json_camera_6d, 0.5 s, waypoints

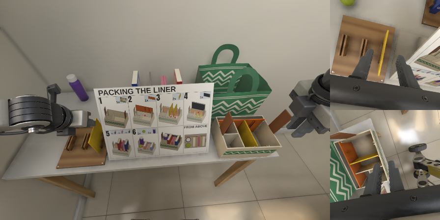R 340 51 357, 17 64 75, -5 77 -64, 15. L -286 49 489, -4 21 98, 100 -6 6, 44. Base. Head 0 50. Camera 576, 0 -64 -77
{"right": {"position": [0.340, 0.051, 0.357], "rotation": [0.984, -0.074, -0.164, -0.049, 0.765, -0.642], "gripper": 0.015}, "left": {"position": [-0.286, 0.049, 0.489], "rotation": [-0.071, -0.976, 0.208, 0.997, -0.061, 0.056], "gripper": 0.044}, "base": [0.000, 0.000, 0.000], "head": [0.000, 0.872]}

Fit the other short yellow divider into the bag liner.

{"right": {"position": [0.341, 0.051, 0.357], "rotation": [0.984, -0.074, -0.164, -0.049, 0.765, -0.642], "gripper": 0.015}, "left": {"position": [-0.286, 0.071, 0.520], "rotation": [-0.075, -0.975, 0.209, 0.997, -0.066, 0.049], "gripper": 0.024}, "base": [0.000, 0.000, 0.000], "head": [-0.001, 0.871]}
